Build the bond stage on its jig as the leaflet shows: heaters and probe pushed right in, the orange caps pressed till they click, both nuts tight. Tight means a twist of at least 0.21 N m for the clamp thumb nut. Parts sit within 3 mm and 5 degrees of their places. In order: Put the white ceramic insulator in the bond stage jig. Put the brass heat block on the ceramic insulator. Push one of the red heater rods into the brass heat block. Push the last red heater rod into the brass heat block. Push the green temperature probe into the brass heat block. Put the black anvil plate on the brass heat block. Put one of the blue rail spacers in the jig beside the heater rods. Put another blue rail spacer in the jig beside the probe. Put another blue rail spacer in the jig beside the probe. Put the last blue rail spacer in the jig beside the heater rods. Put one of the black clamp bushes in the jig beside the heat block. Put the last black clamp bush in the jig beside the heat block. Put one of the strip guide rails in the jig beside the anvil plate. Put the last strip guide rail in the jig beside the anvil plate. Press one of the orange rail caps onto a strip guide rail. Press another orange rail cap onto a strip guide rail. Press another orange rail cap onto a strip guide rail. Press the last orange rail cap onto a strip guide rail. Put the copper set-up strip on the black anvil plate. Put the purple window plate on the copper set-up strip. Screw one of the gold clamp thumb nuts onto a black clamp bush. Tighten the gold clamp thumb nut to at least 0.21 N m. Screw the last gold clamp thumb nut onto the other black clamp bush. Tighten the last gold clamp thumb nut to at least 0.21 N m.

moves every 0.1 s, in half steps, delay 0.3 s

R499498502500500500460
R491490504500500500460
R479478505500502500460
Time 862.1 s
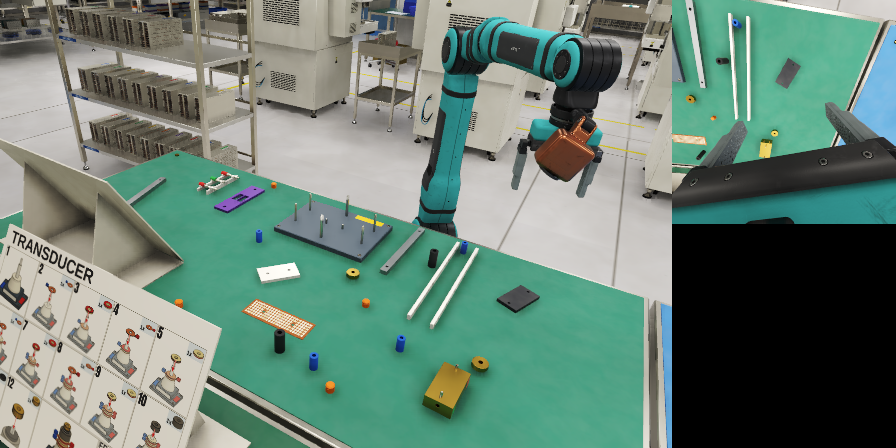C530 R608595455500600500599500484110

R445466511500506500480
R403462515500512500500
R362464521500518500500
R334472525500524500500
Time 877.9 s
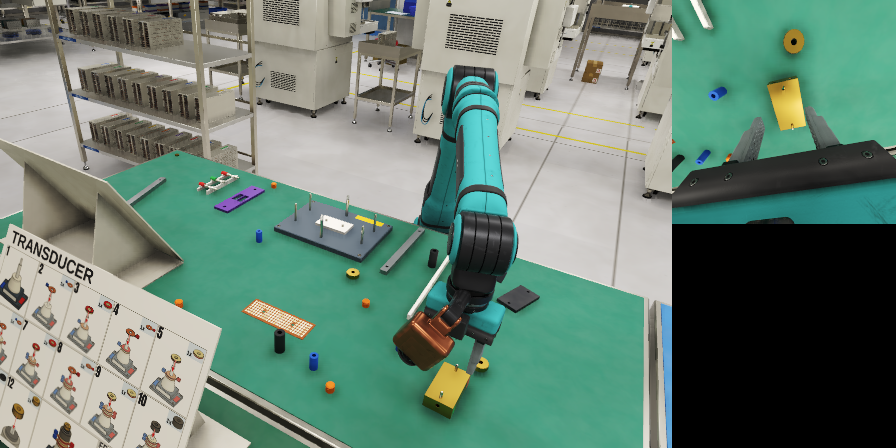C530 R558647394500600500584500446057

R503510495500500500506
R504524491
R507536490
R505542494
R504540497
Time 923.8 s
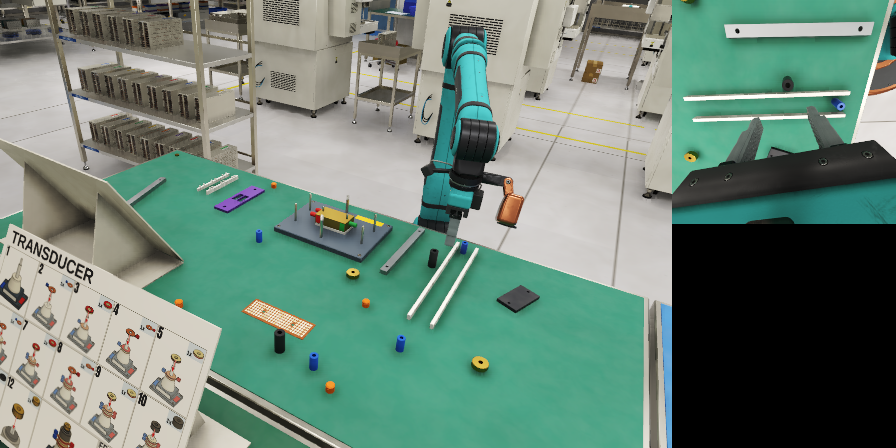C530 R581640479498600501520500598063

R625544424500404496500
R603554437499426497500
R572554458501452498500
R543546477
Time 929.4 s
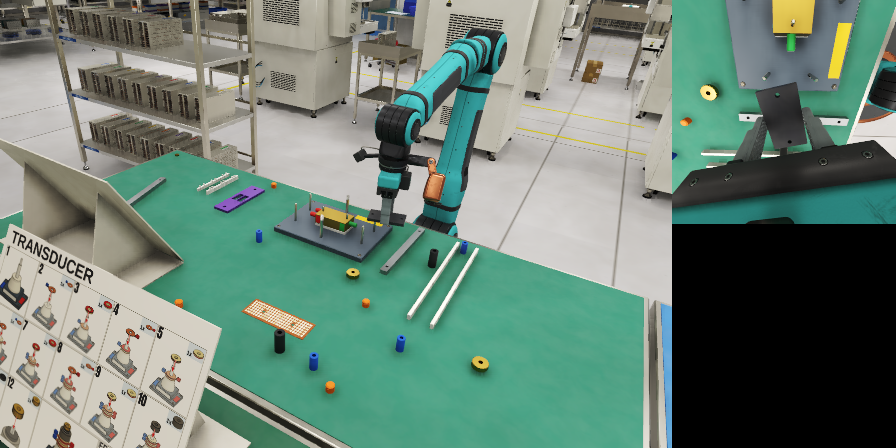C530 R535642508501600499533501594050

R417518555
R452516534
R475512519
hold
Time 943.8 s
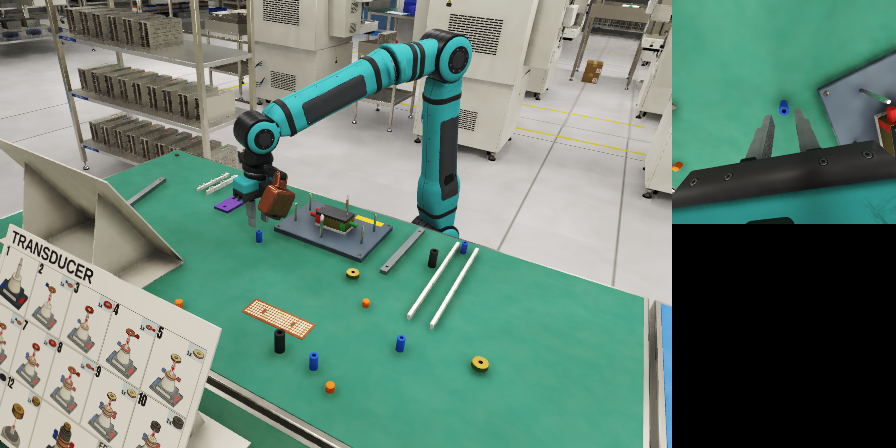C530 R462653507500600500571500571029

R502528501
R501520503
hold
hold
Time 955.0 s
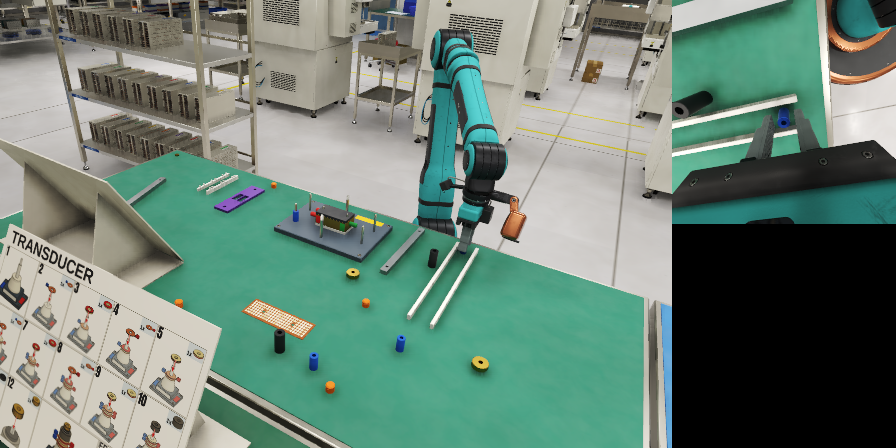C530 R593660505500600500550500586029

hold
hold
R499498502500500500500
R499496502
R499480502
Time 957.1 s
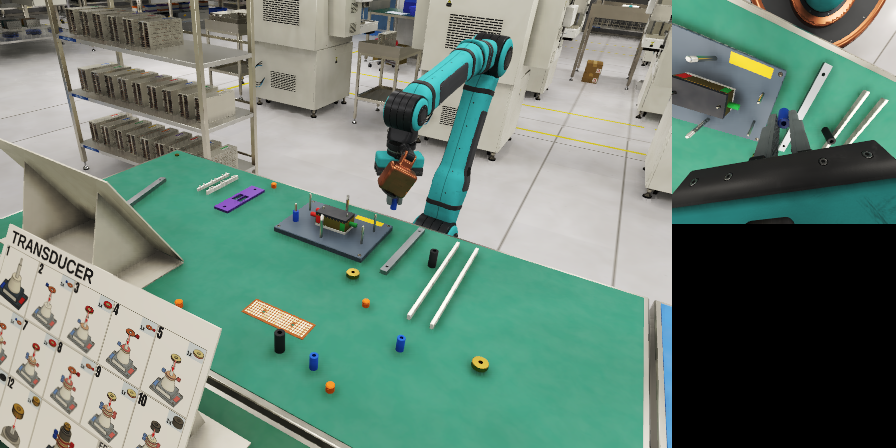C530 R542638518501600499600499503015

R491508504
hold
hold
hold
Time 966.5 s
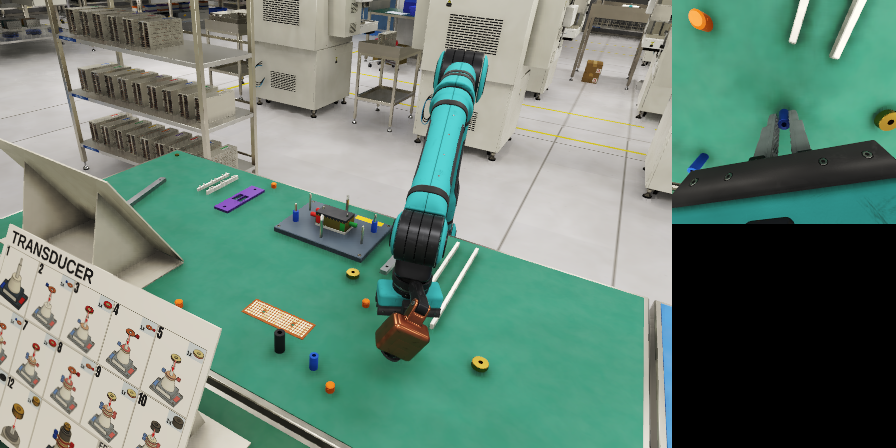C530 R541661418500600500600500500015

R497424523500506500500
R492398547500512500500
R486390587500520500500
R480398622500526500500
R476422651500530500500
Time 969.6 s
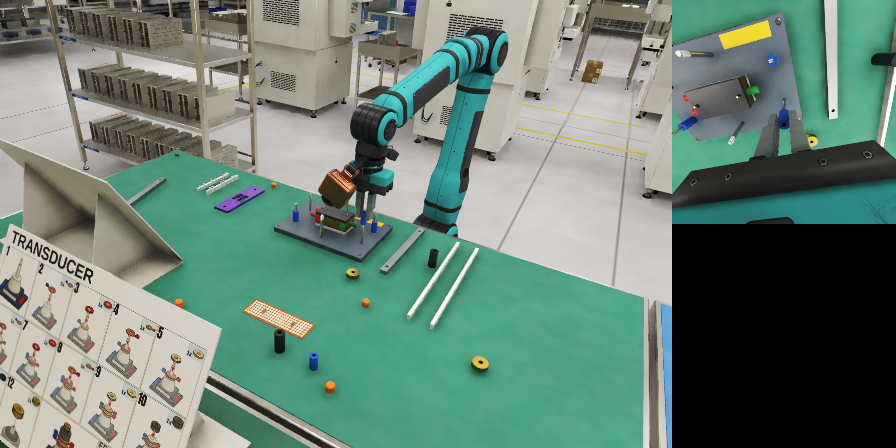C530 R527642504500600500586500450015

R501514503
R501520503
R501524503500500500500
R502520501
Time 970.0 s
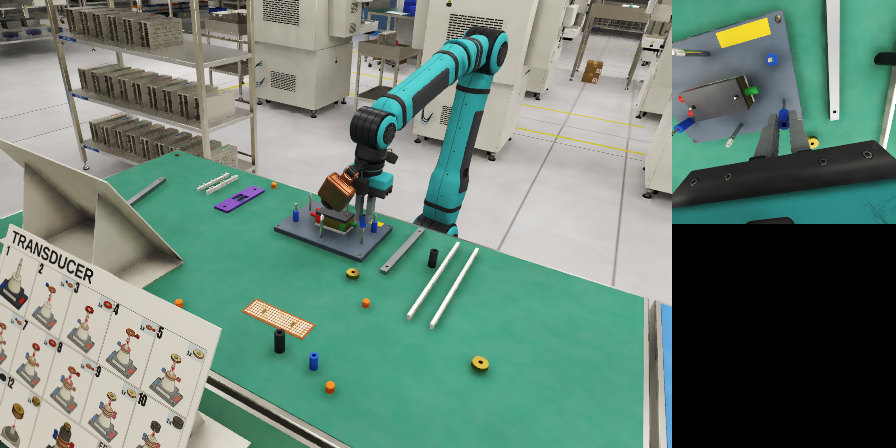C530 R527644504500600500586500450015

R502514501
R502514501
R500514500
R500516500
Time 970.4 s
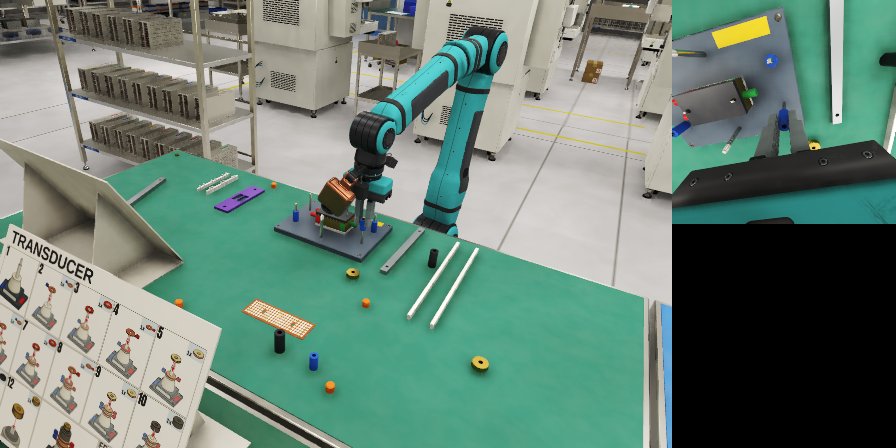C530 R527647504500600500586500450014

R500518500
R500520500
R500520500
R500520500
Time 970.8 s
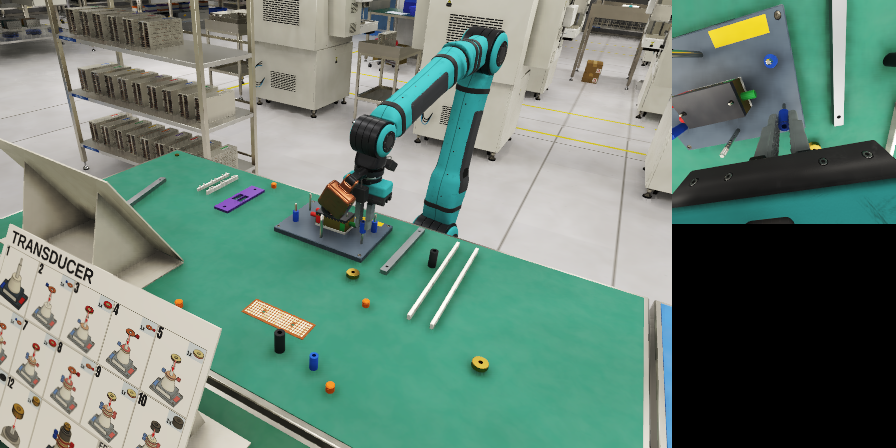C530 R527649504500600500586500450014

R500518500
R500518500
R500518500
R498518499
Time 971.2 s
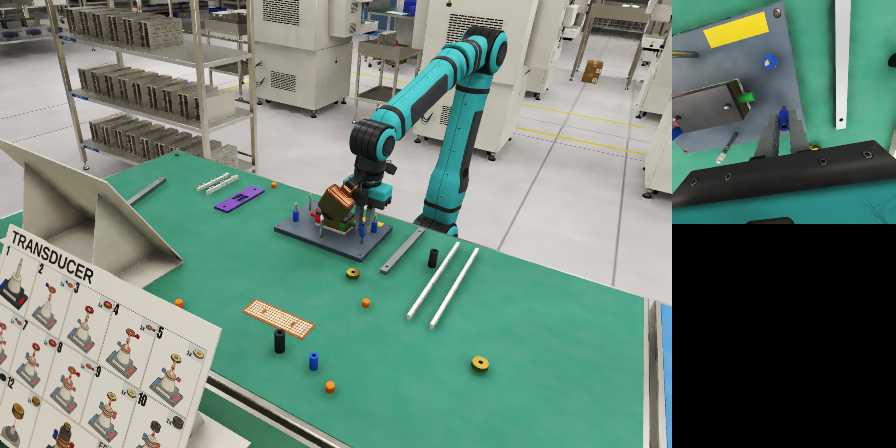C530 R527652504500600500586500450014

R498516499
R498516499
R498514499
R498512499
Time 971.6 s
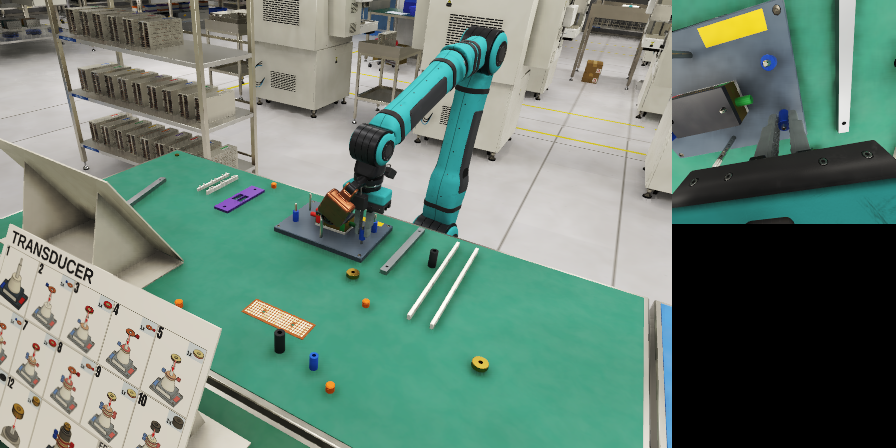C530 R527655504500600500586500450014

hold
hold
hold
hold
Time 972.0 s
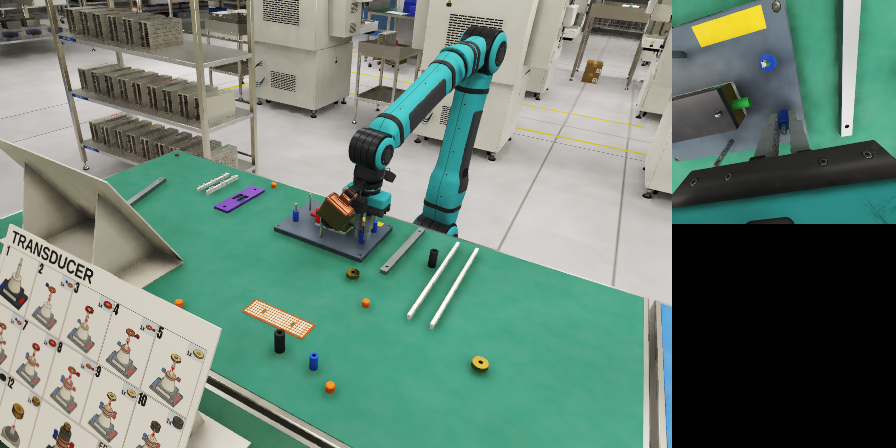C530 R527657504500600500586500450014

R501498503
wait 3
R502498501500500500515
hold
hold
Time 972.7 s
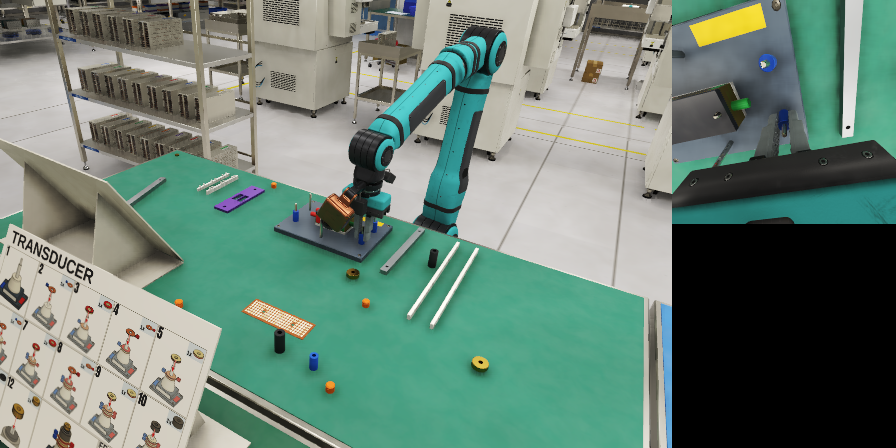C530 R527657504500600500586500450014

hold
R499496502
R500482500
R498462499
R501438498
R500418496
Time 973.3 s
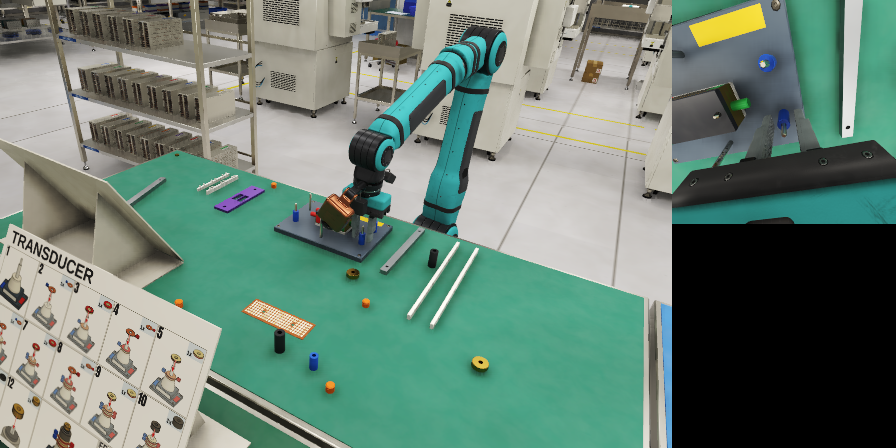C530 R527657504500600500586500450029

R495418473500498500500
R486426444500496500500
R474446400500494500500
R465462364500492500500
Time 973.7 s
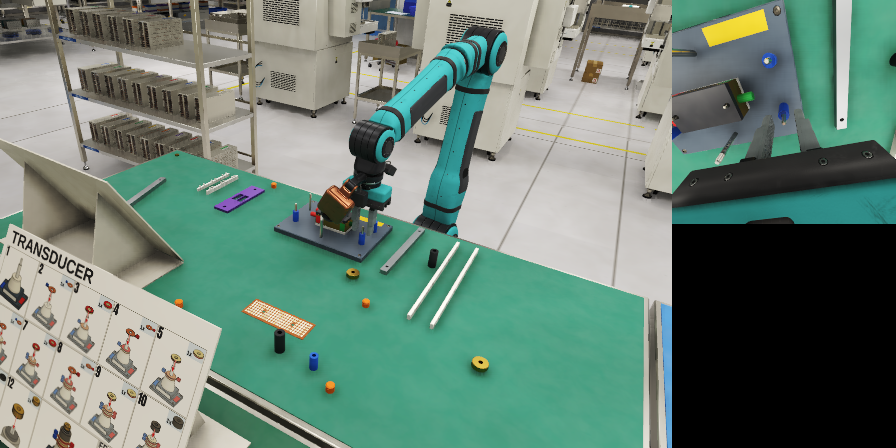C530 R527648503500600500586500450029

R458474341500488500500
R456484328500486500500
R456490324498486499500
R455494321498484499500
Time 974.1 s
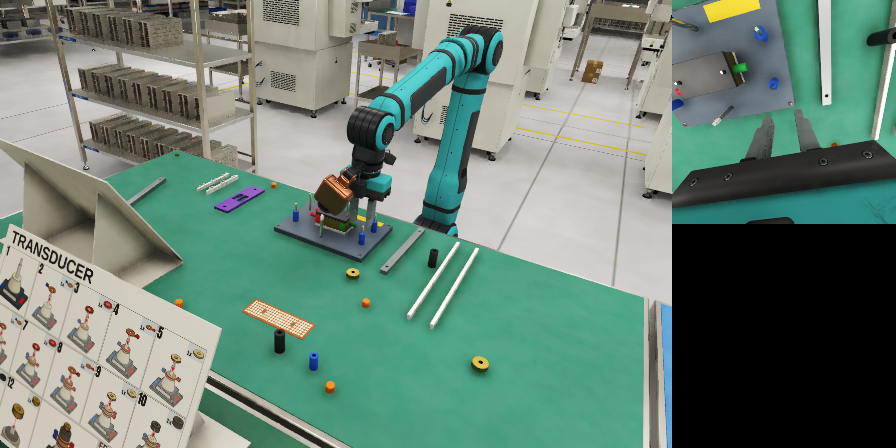C530 R523640489500600500588500452029

R455496321498484499500
R455498321498484499500
R457500322497484501500
R457504322497484501500
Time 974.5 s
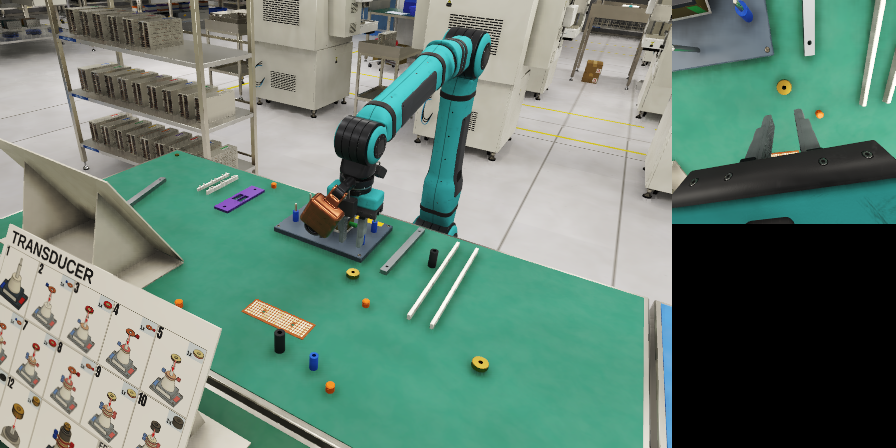C530 R516638462500600501591500459029

R456510324499484502500
R456518324500486500500
R458532336500488500500
R465546355
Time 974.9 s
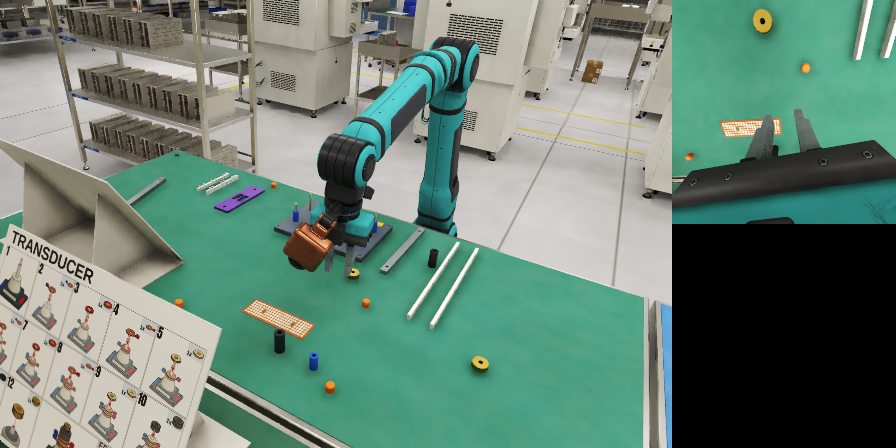C530 R509639435500600500594500467029

R475550394497494501500
R486548430
R493534465
R498522486
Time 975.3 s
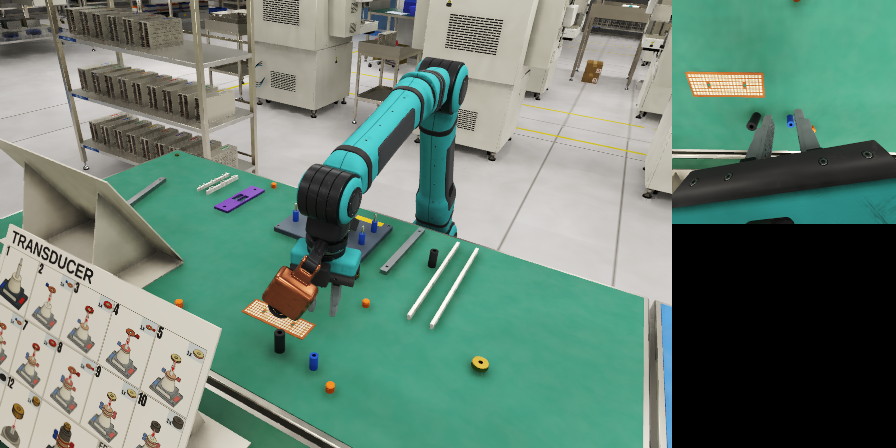C530 R502644411500600501596500473029

hold
hold
hold
hold
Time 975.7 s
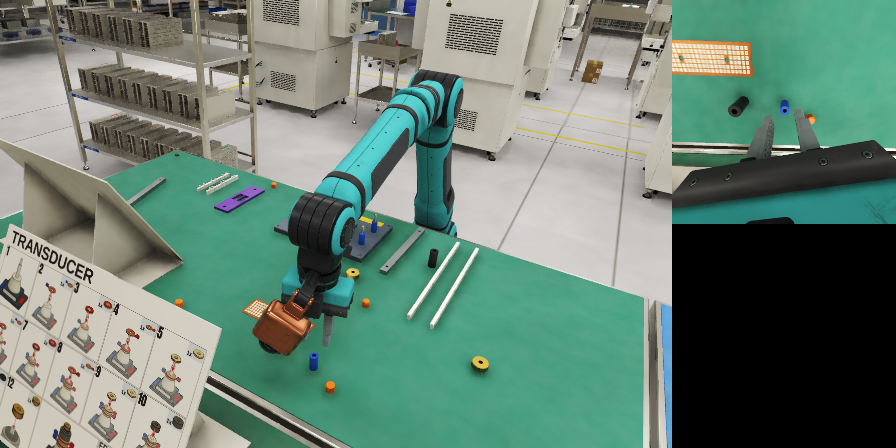C530 R501650404500600500597500474029

hold
R502514501
R501530498
R501544498
R501546498
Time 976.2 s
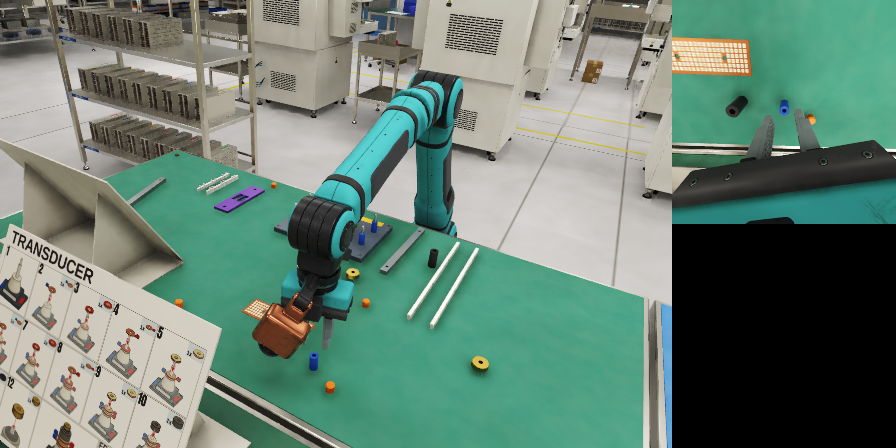C530 R501650404500600500597500474029

R502540501
R502534501
R501524503
hold
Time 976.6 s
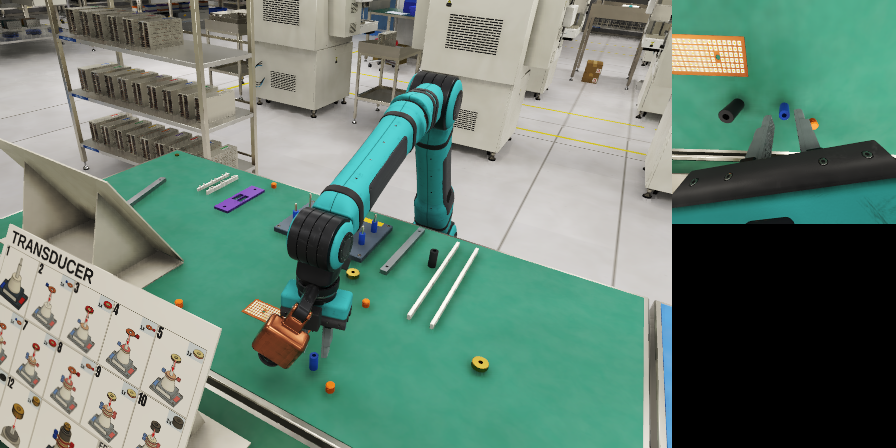C530 R501657404500600500597500474029

hold
hold
hold
R502496501500500500471
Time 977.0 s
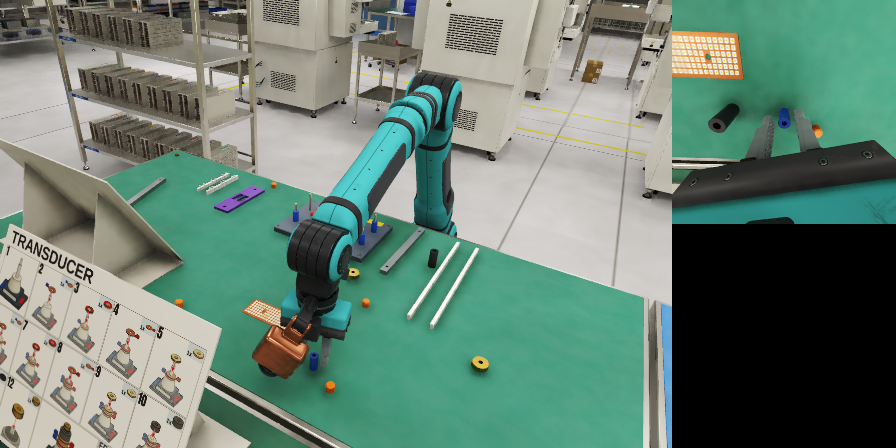C530 R501661404500600500597500474029

hold
hold
hold
R504488502
R504472502
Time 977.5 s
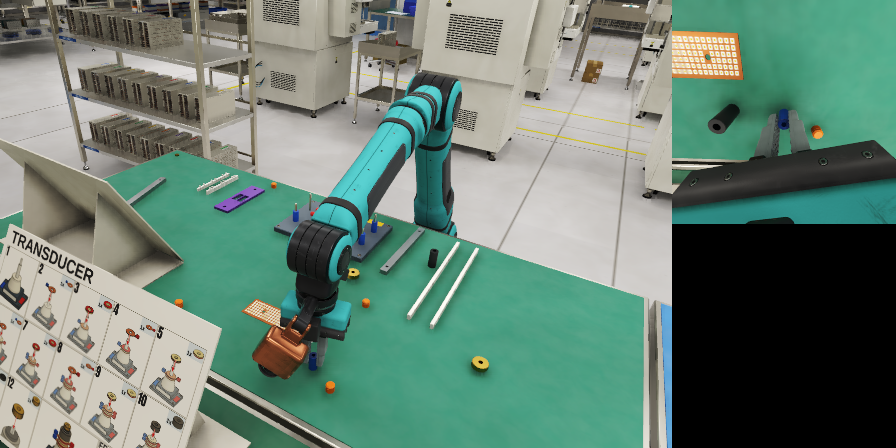C530 R501661404500600500597500474014

R503442513500504500500
R500410531500508500500
R497392565500512500500
R495392605500518500500
R495410636500522500500
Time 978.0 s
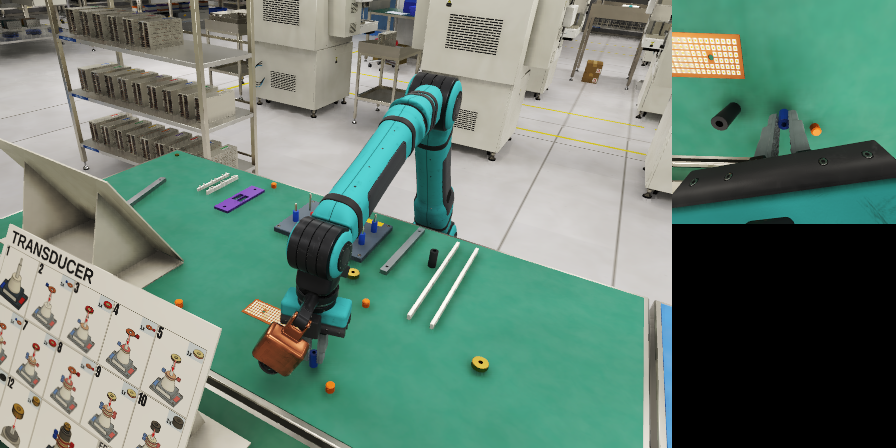C530 R501656404500600500596500473014

R494432660500526500500
R492454673500528500500
R492470679502528501500
R492484682502530501500
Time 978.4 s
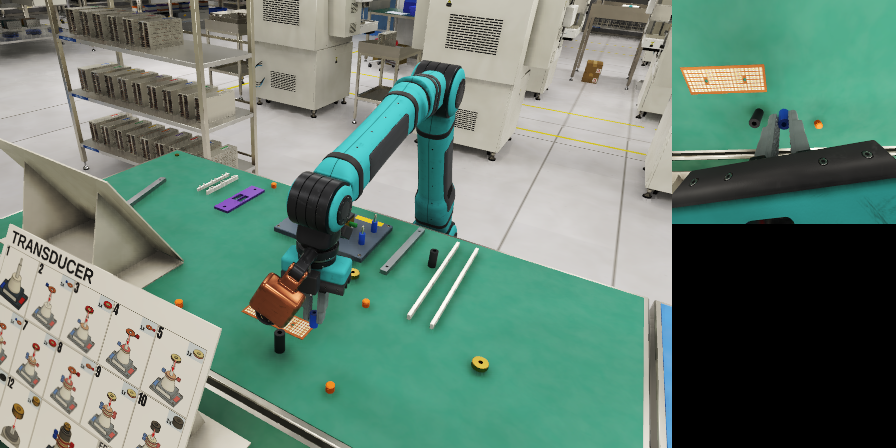C530 R500642419500600499594500465014

R492490683502532501500
R493496684502534501500
R492496686502534501500
R491498685502534501500
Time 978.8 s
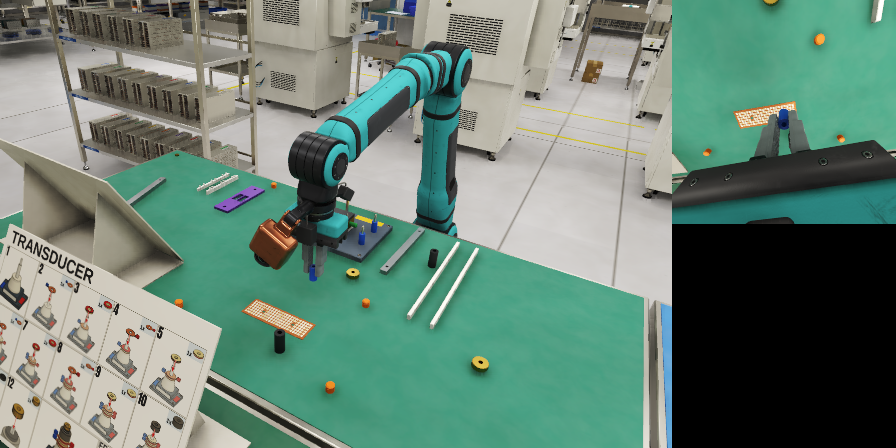C530 R498637446500600499587499451014

R492498683502536501500
R492498683502534501500
R492498683502534501500
R491498685502532501500
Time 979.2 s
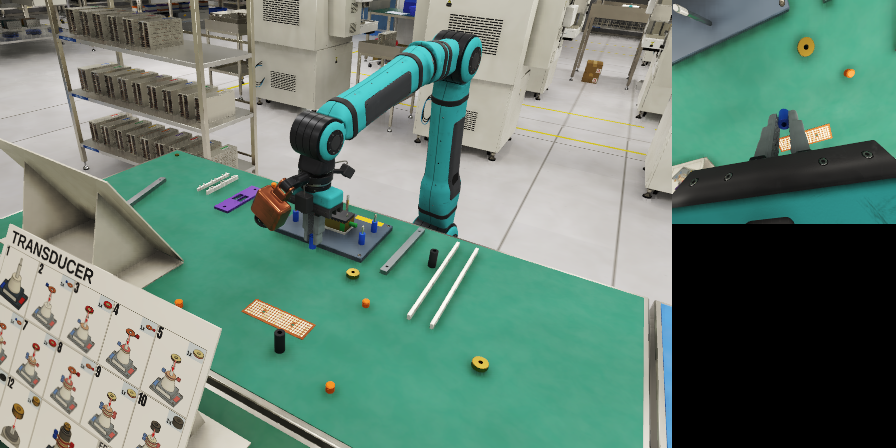C530 R497637473500600499577500436014

R491500685502530501500
R492502686502528501500
R493504684502526501500
R493506680502522501500
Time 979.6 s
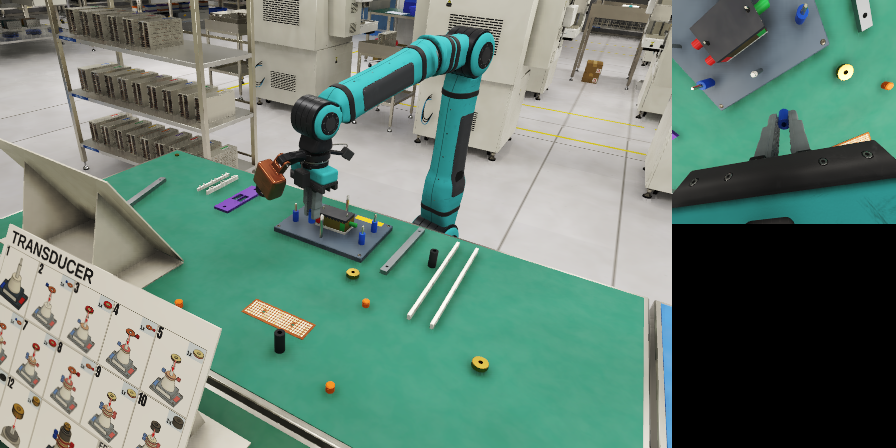C530 R495637500500600499565499424014

R493510666502518501500
R493514640502514501500
R495518605
R497518568
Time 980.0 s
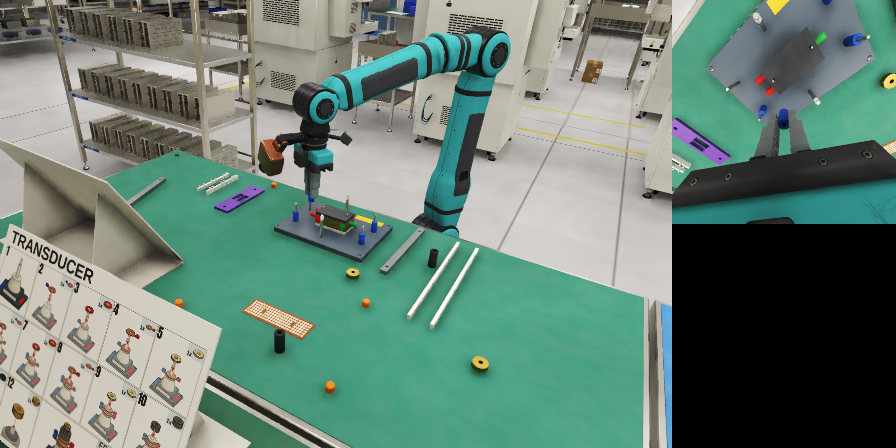C530 R494638528500600499554499416014

R499514538
R500508518
R500504509
hold
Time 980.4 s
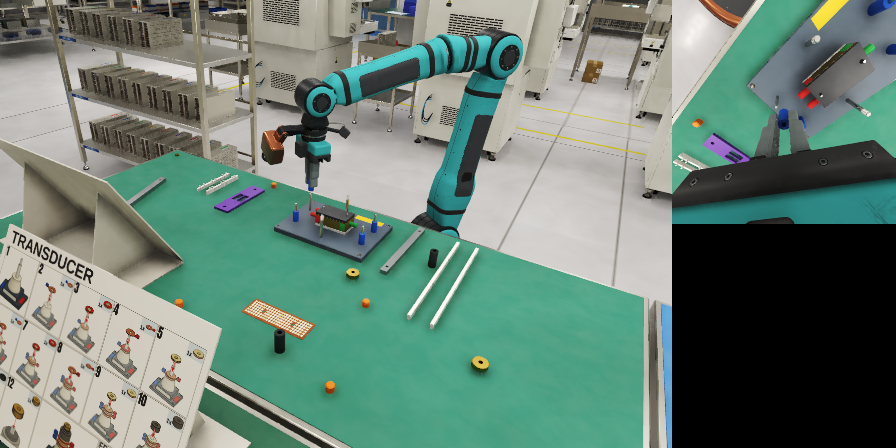C530 R493640543500600499550499413014

hold
hold
hold
hold
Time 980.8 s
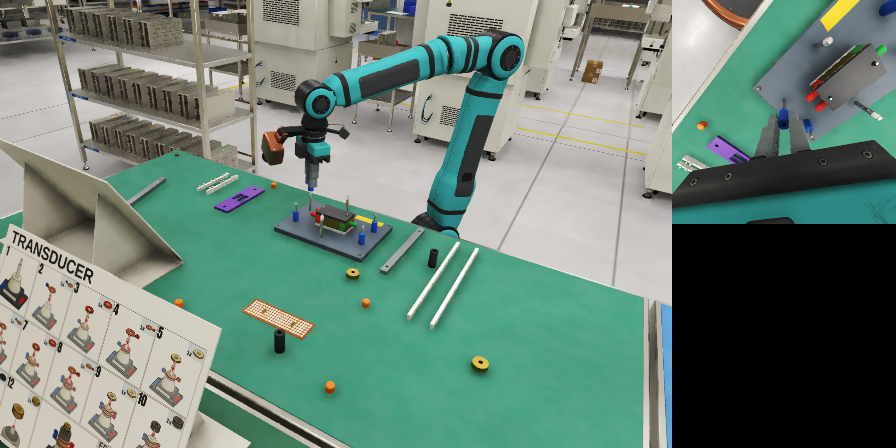C530 R493642545500600500550500413014

R502500501
R502504501
R502510501
R502512501
R501514503
R501514503
R501514503
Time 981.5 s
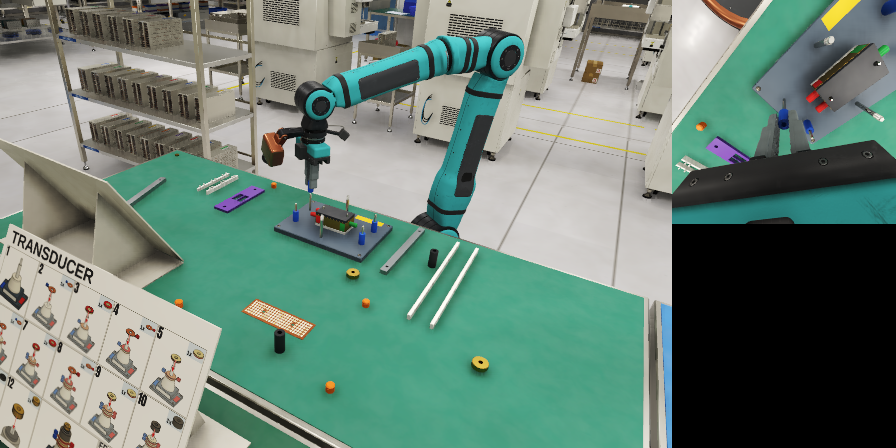C530 R493643544500600500550500413014

R502514501
R502514501
R502514501
R502514501
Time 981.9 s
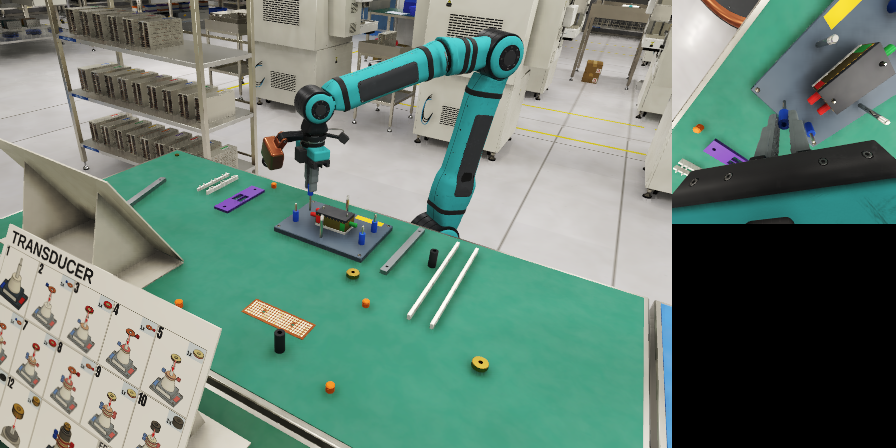C530 R493645545500600500550500413014

R502514501
R502514501
R501514503
R501514503
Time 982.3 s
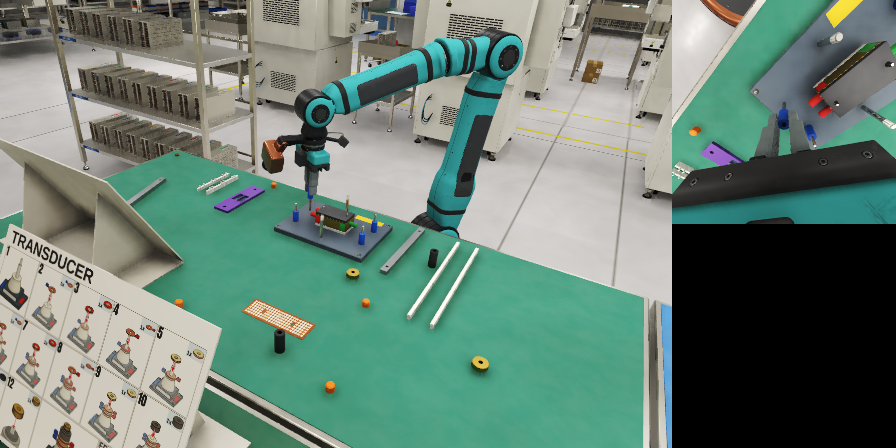C530 R493648544500600500550500413014

R501516503
R502516501
R502516501
R502514501
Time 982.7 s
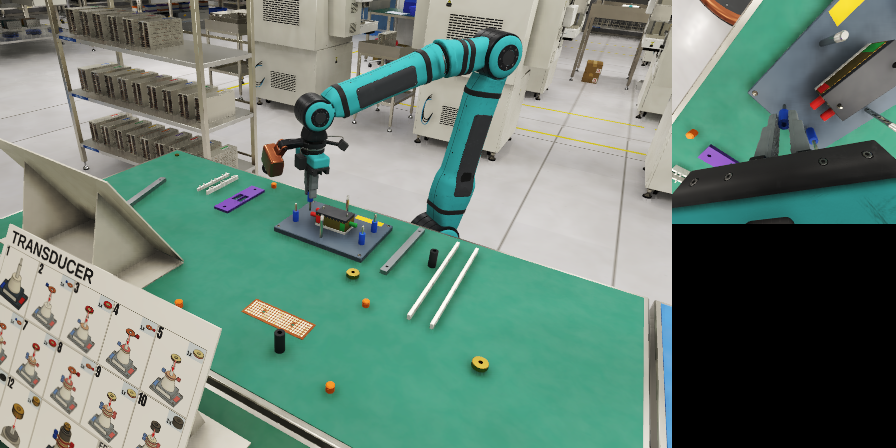C530 R493650545500600500550500413014

R502514501
R502514501
R502514501
R501514503
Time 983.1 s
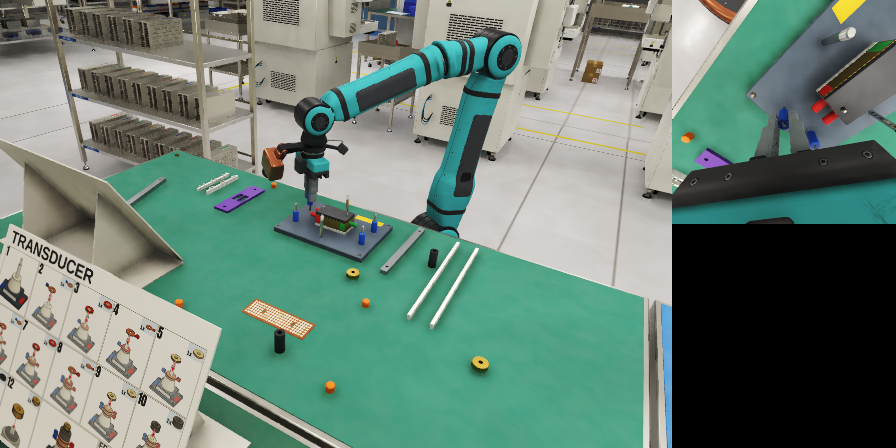C530 R493653544500600500550500413014

R501514503
R501514503
R502512501
hold
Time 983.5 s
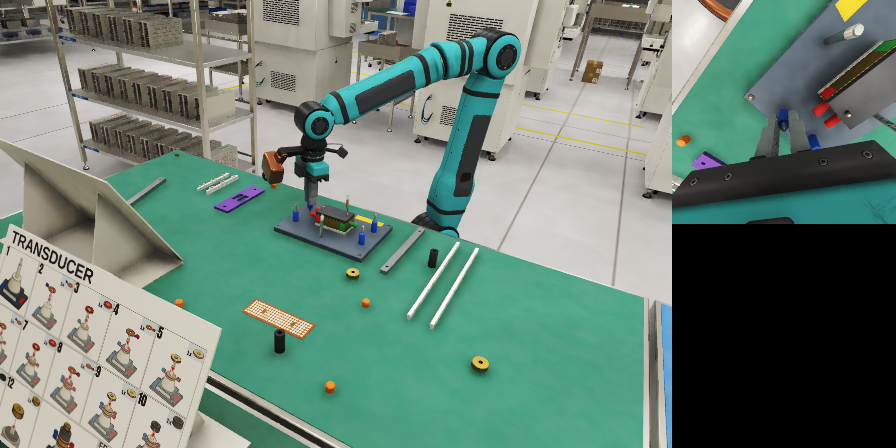C530 R493655545500600500550500413014

hold
hold
hold
R502500501500500500519
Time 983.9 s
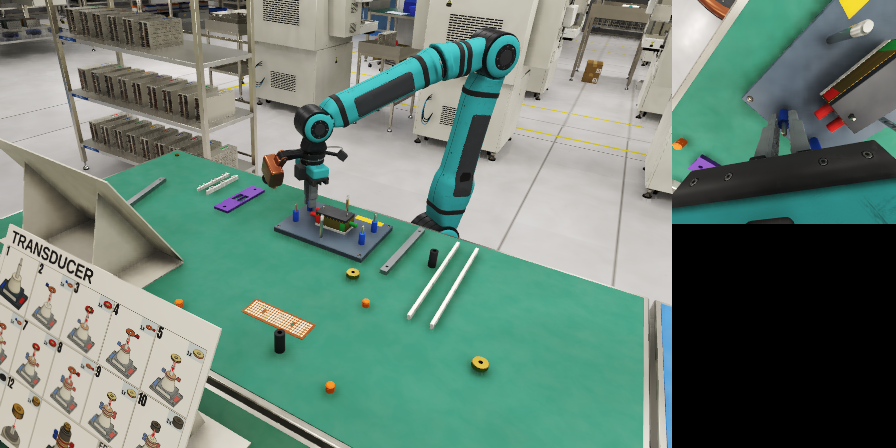C530 R493657545500600500550500413014

hold
hold
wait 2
R501482503
R501464503
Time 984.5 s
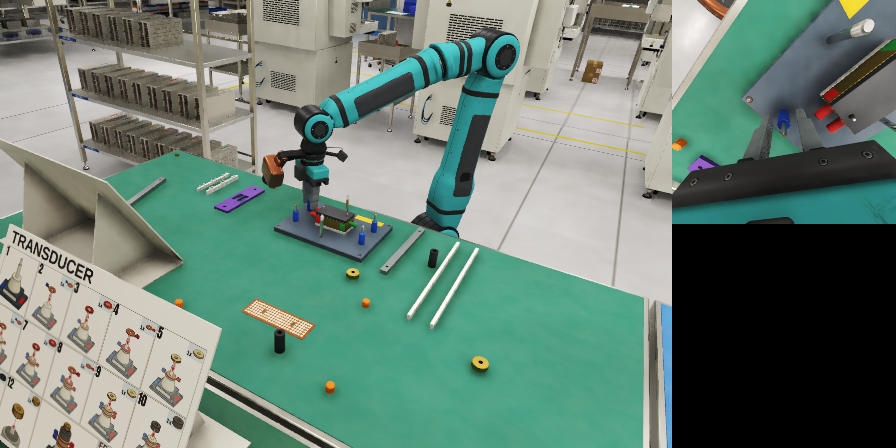C530 R493657544500600500550500413033

R504438502
R507418499
R526416484500494500500
R554426464500484500500
R589444437500472500500
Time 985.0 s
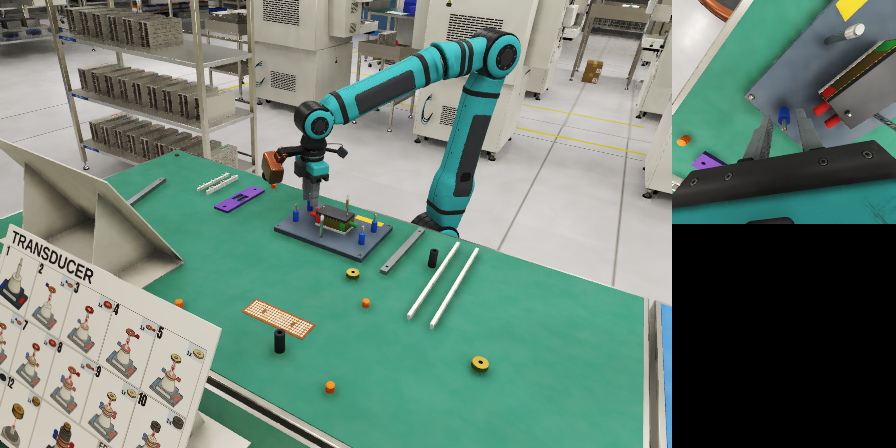C530 R493652545500600500550500413033

R620458416500458500500
R640472402500446500500
R653482395499438497500
R654490391499432497500
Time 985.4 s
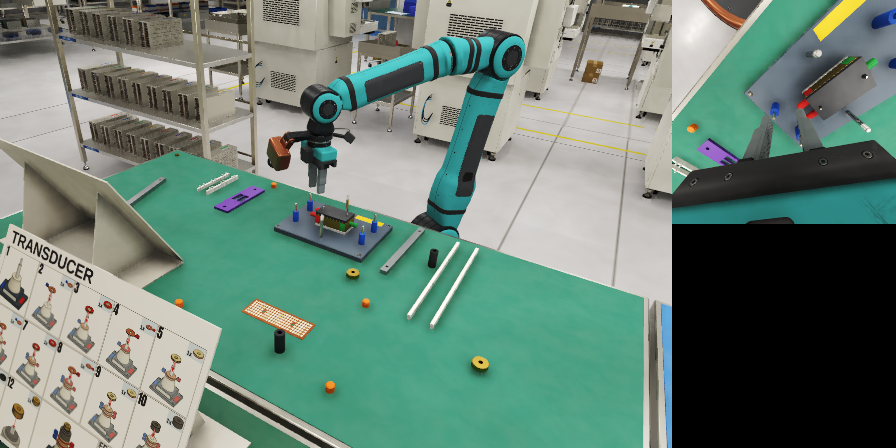C530 R501641539499600500557500418033

R654494393499428497500
R651498394499428497500
R652500397498428499500
R650504396498432499500
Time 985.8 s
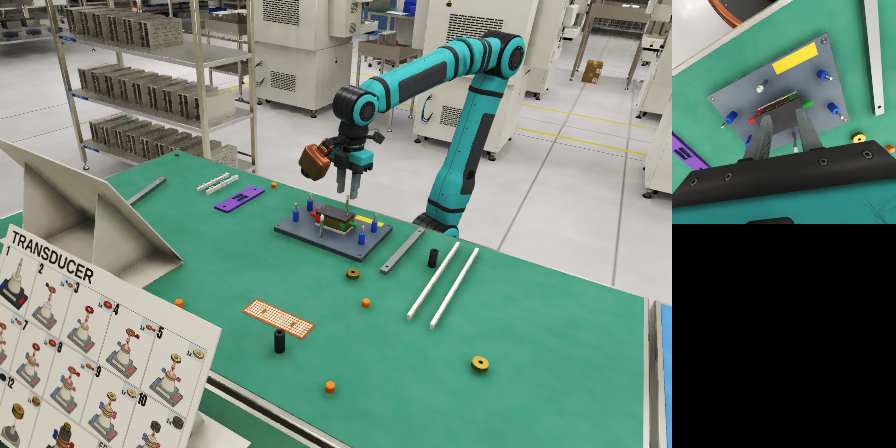C530 R522639523499600501580501440033

R650508396497436496500
R647516397497442496500
R640526402497452496500
R621534417499464497500
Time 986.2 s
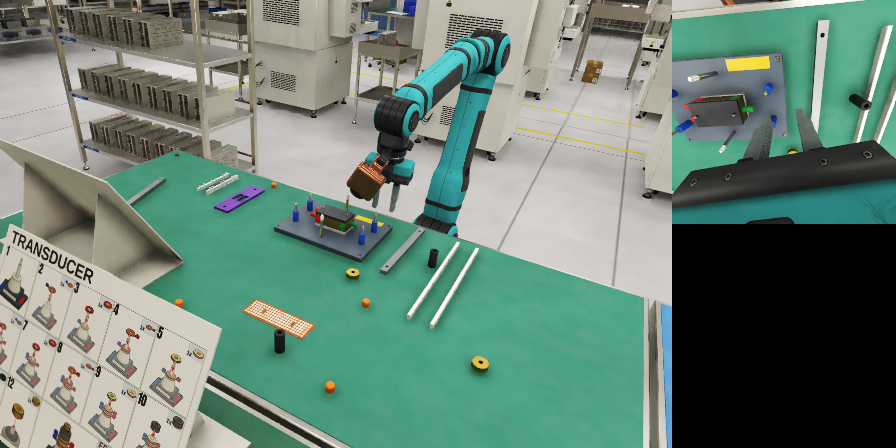C530 R545639507498600501596502472033

R590538440499478497500
R556534463
R529526481
hold
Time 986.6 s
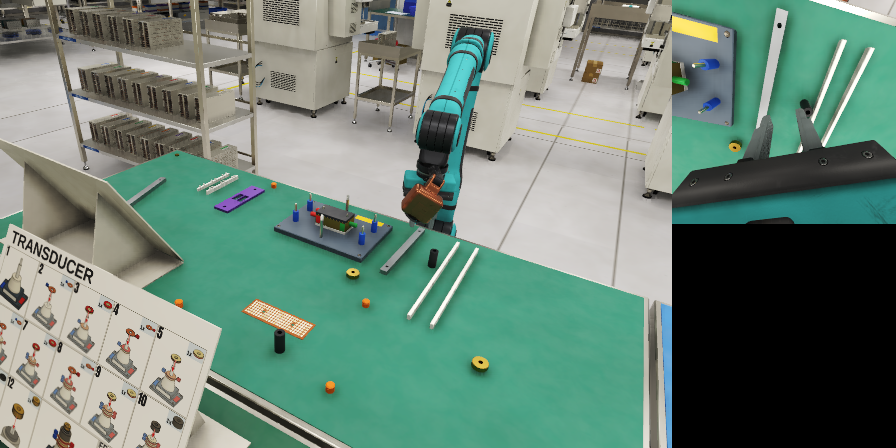C530 R565642492499600500600501497033

hold
hold
hold
hold
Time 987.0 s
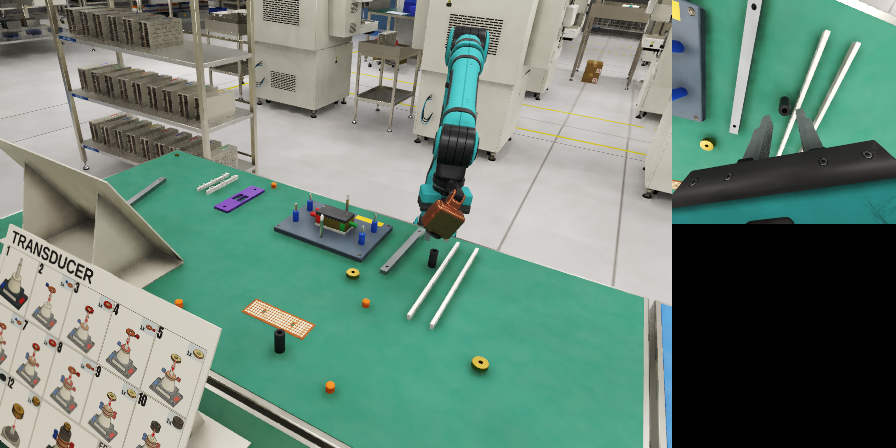C530 R570646489500600500600500500033

hold
R500514500
R501530498
R501542498
R500544500
R499542502
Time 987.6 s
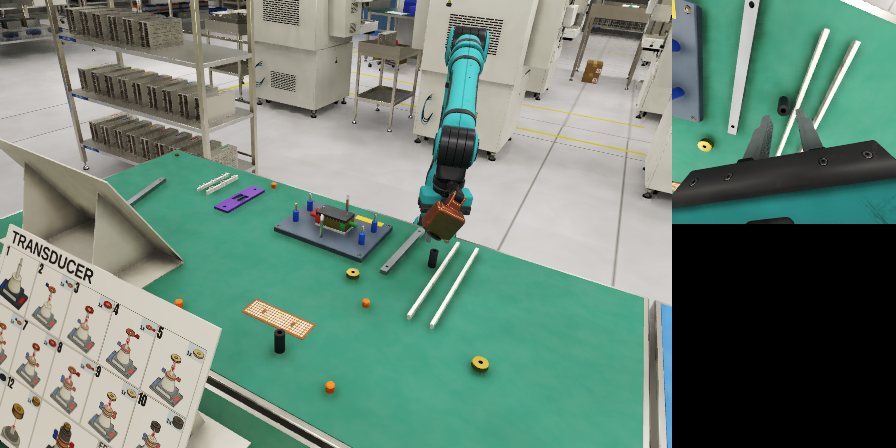C530 R570647489500600500600500500033

R499540502
R501536503
R501532503
hold
